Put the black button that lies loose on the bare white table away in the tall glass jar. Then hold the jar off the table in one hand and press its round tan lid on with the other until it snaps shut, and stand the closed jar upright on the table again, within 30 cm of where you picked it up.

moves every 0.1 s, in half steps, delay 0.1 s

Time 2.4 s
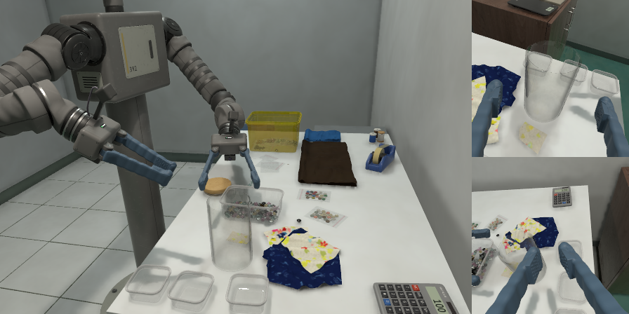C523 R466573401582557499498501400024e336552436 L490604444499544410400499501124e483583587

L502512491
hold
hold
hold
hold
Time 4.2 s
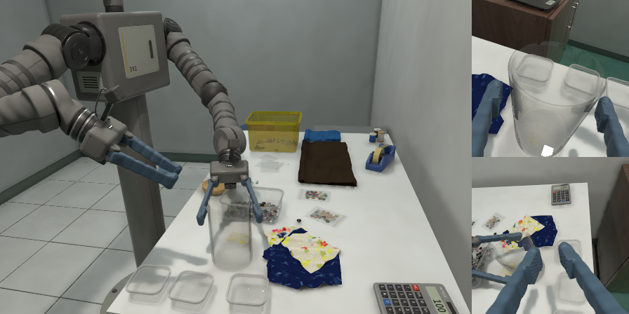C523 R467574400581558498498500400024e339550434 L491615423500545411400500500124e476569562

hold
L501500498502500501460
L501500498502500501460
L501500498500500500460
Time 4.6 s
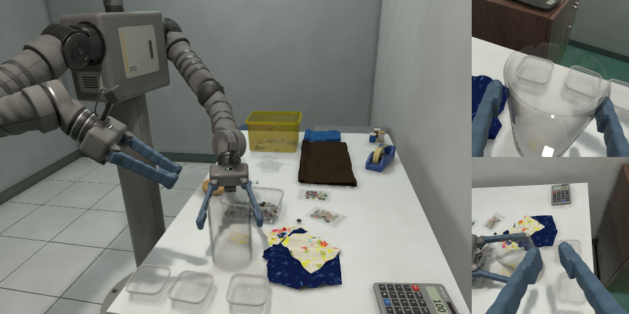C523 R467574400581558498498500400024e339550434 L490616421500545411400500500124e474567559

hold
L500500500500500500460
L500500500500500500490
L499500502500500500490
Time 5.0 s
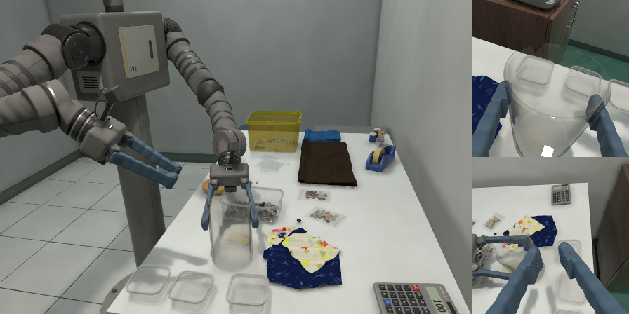C523 R467574400581558498498500400024e339550434 L491616421500545411400500500101e474567558

L500492500500500500490
L500480500e518492507
L500462500
L500448500
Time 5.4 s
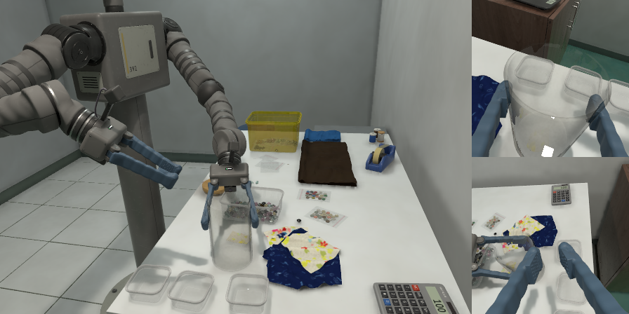C523 R467574400581558498498500400024e339550434 L491615421500545411400500500101e474567559

L500456500
hold
hold
hold
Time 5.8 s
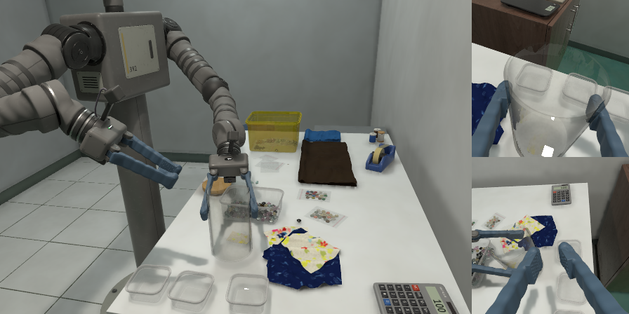C523 R467574400581558498498500400024e339550434 L491609421500545411400500500101e478565560

hold
hold
R514508511500502503500 L519480515501500496500
R531520528501504506500 L537462530502500488500
R560538550501508511500 L565438550502500481500
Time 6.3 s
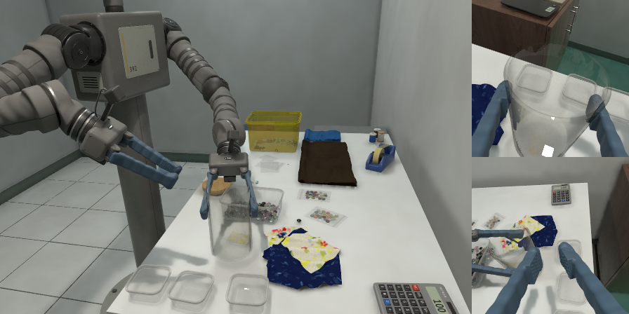C523 R468574401581558498497500400024e339550434 L491608421500545411400500500101e479565561

R579552568503510515500e567490471 L582428564503500477500
R591560578503514518500e591520476 L595434574503498471500
R599564585502514520500e614554489 L604448581503498467500
R602564587502514520500e628572500 L610468586503498464500
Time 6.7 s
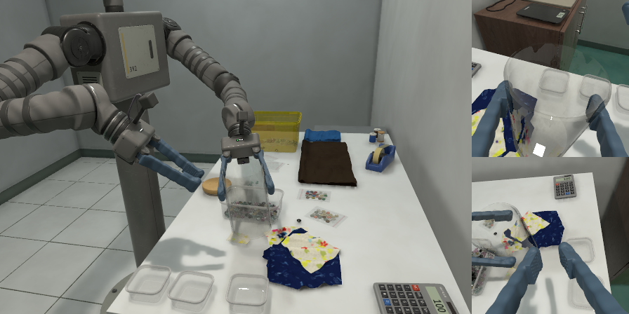C523 R479582410577564495493501400024e347548430 L503598430506546412401512500101e490563570

R604564588502514520500e639576512 L615482587504498463500
R604562588502514520500 L616496588503498461500
R602562590502514520500 L616500588504498460500
R602562590502514520500 L615504590504498460500
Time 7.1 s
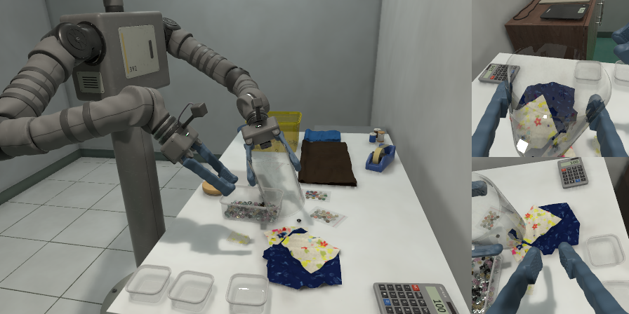C523 R497594425567573490483502401024e374563431 L524594445518545413406535499101e501561586

R602562590502514520500e647524531 L615504590504498460500
R601564589502514520500e644498526 L615504590504498460500
R599566587501512518500e641476523 L616504588505498458500
R598570586500510516500e637468528 L616504588507498459500
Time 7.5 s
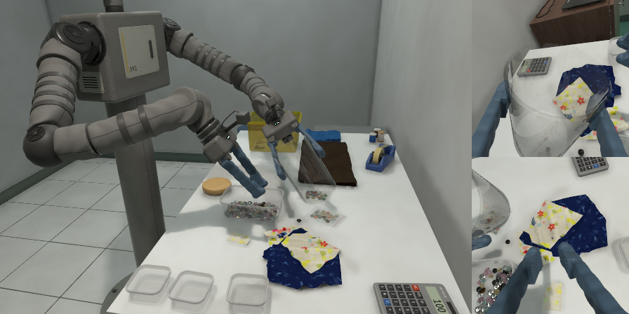C523 R512603437559580487477502403024e392566435 L540595457528542413415553498101e505561595

R597574583500508513500e630468536 L617502591507498459500
R594580581501506508500e620472542 L617502591506498461500
R589584577e609476549 L614504589506498461500e501512550
R575576566e592480548 L599504577505498465500e494522536
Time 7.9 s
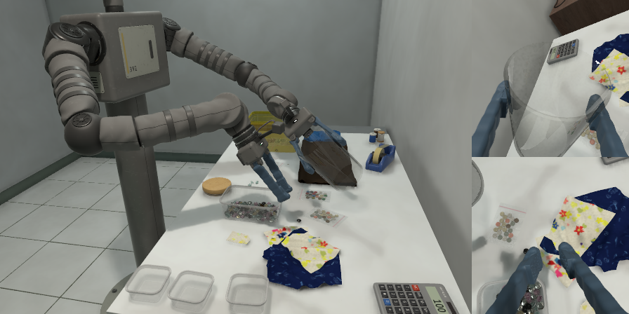C523 R529615450552584484471500404024e414561440 L559596471537537415429571500101e508559605

R560564553e573482540 L579504561503498471500e490526525
R538540533500500500500e546488526 L550500540501498480500
L527500521
hold
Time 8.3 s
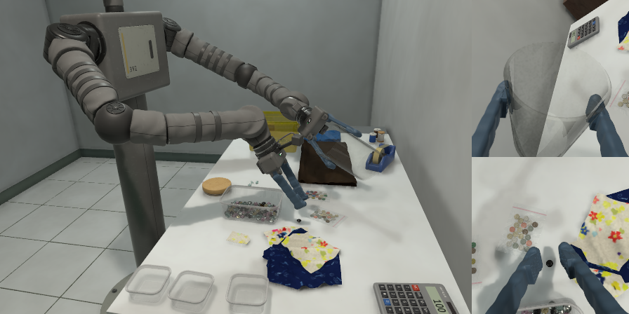C523 R540626460551585484471499404024e428558447 L574597482544531416443582500101e508562610

hold
hold
hold
R499516502e503498500
R499532502e506498502
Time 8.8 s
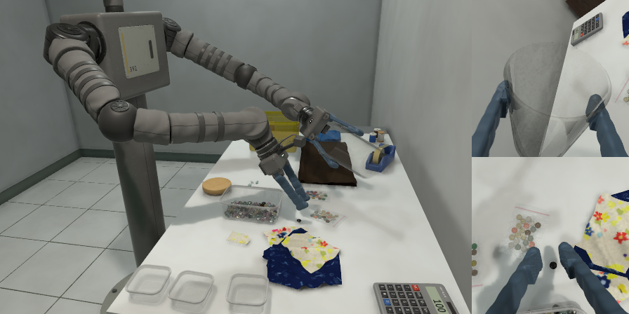C523 R541626460551585484471500404024e428558447 L575597482545530416444583500101e507562610

R499550502e505506509
R499556502
R500556500
R500548503
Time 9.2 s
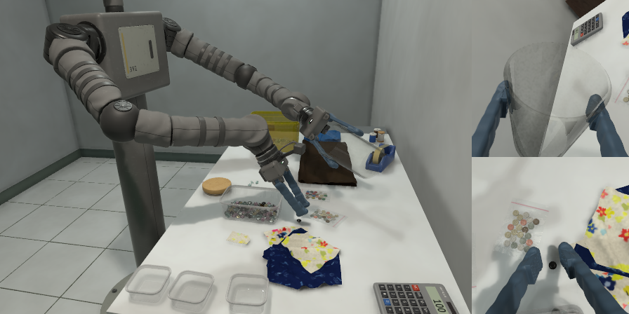C523 R540633460550585484471500404024e429558448 L575597482545530416443582500101e507562610

R500536500
R500524500
R500512500
R500506500
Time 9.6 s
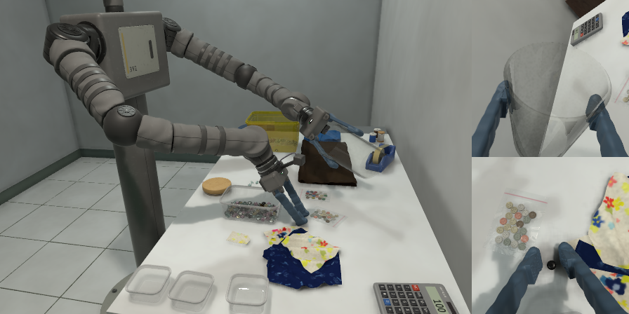C523 R540639460550585484471500404024e430561451 L575597482544530416443582500101e507562610

hold
R500506500500500500490
R500506500500500500490 L500498500
R500506500500500500490
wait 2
R500506500500500500494
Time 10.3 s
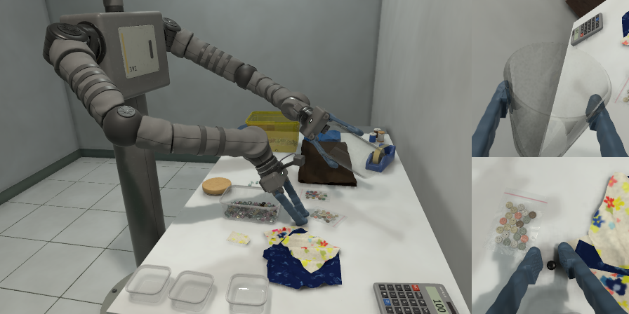C523 R540640461551585484471500404015e429562451 L575597482545530416444583500101e507562610

R500504500
hold
R500504500500500500495
hold
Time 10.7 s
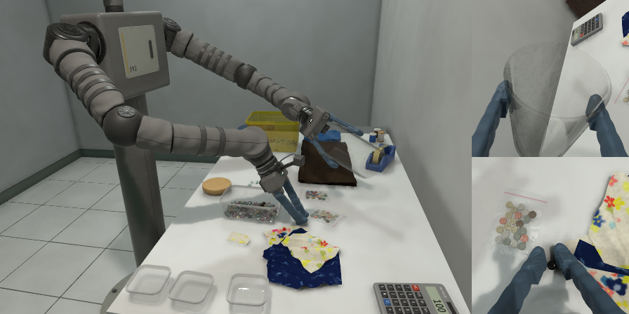C523 R540640460551585484471500404011e429562451 L575597482544530416443582500101e507562610

R500496500
R500482500
R500458500
R500426500
R500424500
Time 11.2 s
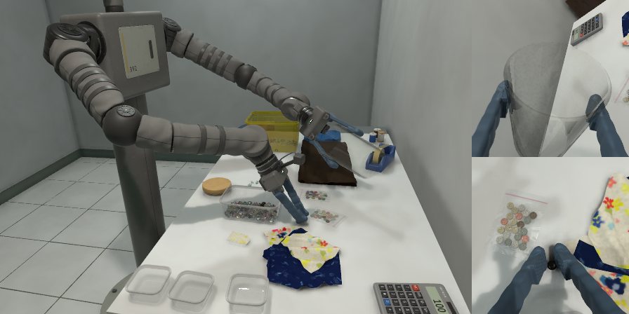C523 R540638461551585484471500404011e429561450 L575597482544530416443582500101e507562610

R500446500
hold
hold
hold
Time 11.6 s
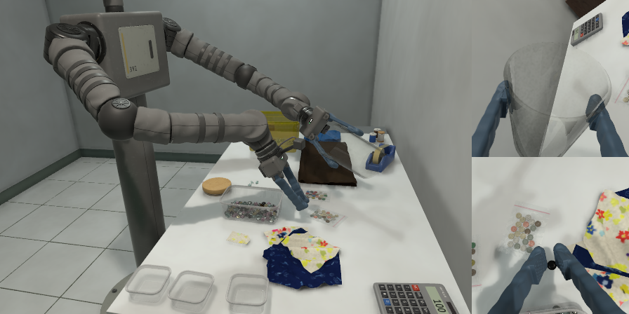C523 R540628460551585484471500404011e429556447 L575597482544530416443582500101e507562610

hold
R507474513499494494500
R517446527499486489500
R529412544499478482500 L500498500
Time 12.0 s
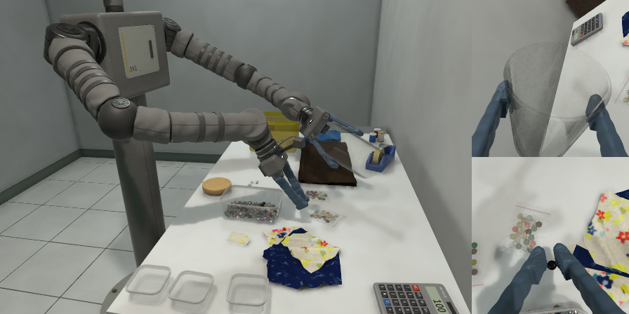C523 R541626461552584485472500404011e429556446 L575597482544530416443582500101e507562610

R534392553499472476500
R539380560498468473500
R540374563500466472500
R543374565498466470500
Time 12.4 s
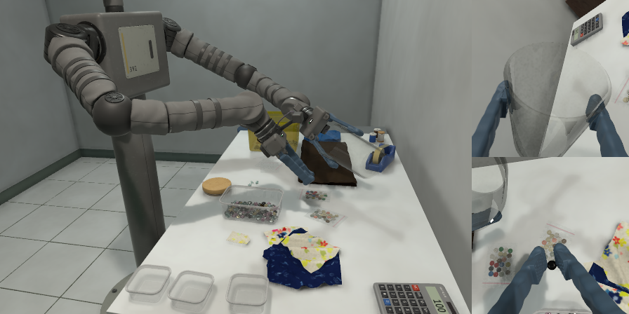C523 R547609469564576493487502401011e428552443 L575597482544530416443582500101e507562610

R545380565500466472500
R559402560498468473500
R574432554498472478500
R580478544500482484500
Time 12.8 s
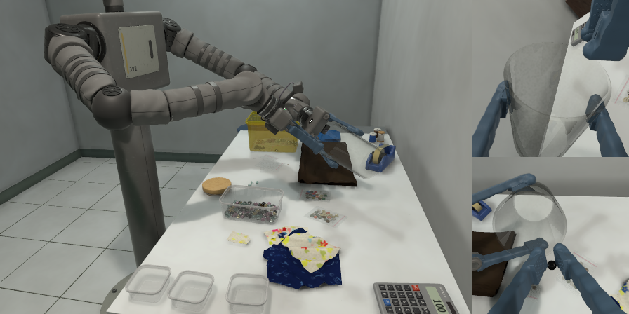C523 R555591479575566505506501400011e429548442 L575597482545530416443583500101e507562610

R580514531500490490500
R572538519
R565548511
R554544510
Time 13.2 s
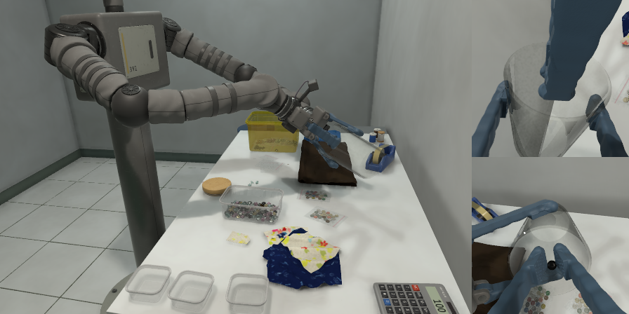C523 R568592484578562510512500401011e437549450 L575597482545530416443582500101e507562610

R542538505500500500507
R526524503
hold
hold
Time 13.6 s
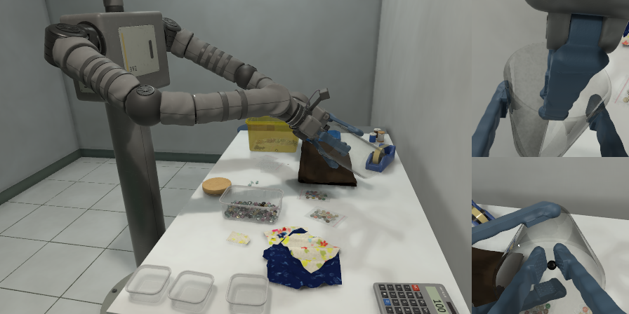C523 R574598485578562510512500401011e443551457 L575597482545530416443582500101e507562610

R502500501
hold
hold
hold
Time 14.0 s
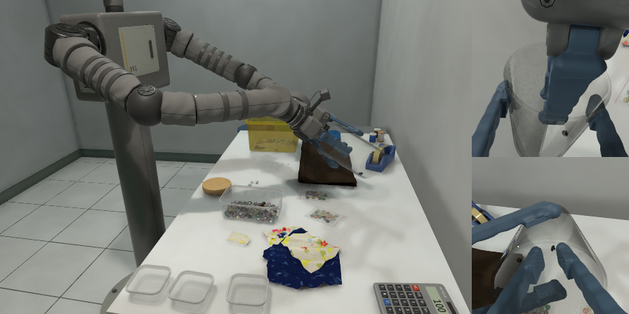C523 R575598485578562510512500401018e443552458 L575597482544530416443582500101e507562610

R480482497
R457466493e469484452
R426446490
R408438490500498500540
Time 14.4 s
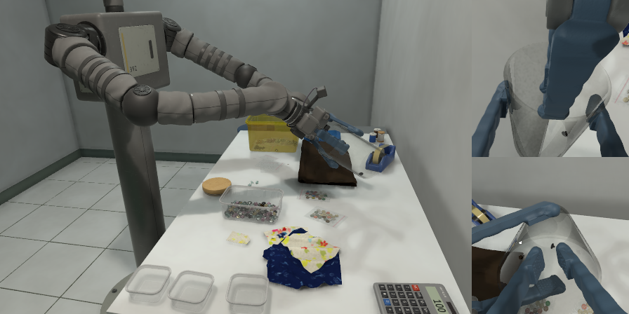C523 R571595485578562510512500401018e441551455 L575597482544530416443582500101e507562610

R390446496500494500540
R378462508500490500540 L497498500500500500500
R371494520500486500540 L485500509498498509500
R368524533502482501540 L468504518495496519500
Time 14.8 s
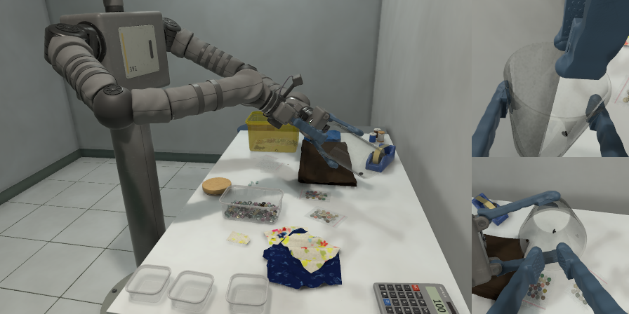C523 R554587485578561512515500401025e429548443 L575597482544531416443582500101e507562610

R368546540502478501540 L451506530492492529500
R368556546502476501540e409520460 L440508536488492537500
R370560547500474500540 L433508539487490541500
R372562548500474500540 L431508542486492543500
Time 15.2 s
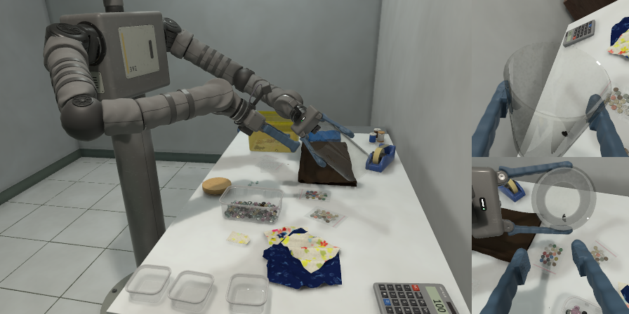C523 R533593491577561520526500403061e414551435 L567598487542535416430571494101e505567616

R372564548502474501540 L429508540488492544500
R372564548502474501527 L429510540488492544500
R373562547502476501500e420510482 L427510539488490544500
R373560547500476500500 L427510539488490544500
